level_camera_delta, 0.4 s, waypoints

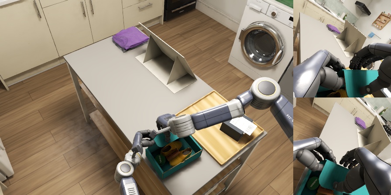R 69 909 572, 0 100 0, -36 0 93, 50, tips 14 11 125, 21 76 125, 4 76 125, -13 77 122, -27 79 109. L 37 935 575, 84 31 44, 46 1 -89, 6, tips 13 -33 125, 21 -52 124, 4 -55 125, -12 -56 122, -28 -55 110. Base. Camera 1111, 0 76 65, 100 0 0

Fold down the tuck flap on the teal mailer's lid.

R500501501500500501482t501507499i500501500m500500500r500499500l500499500 L501500500498500501494t502494499i500501500m500501500r500501500l500503499 B500500500
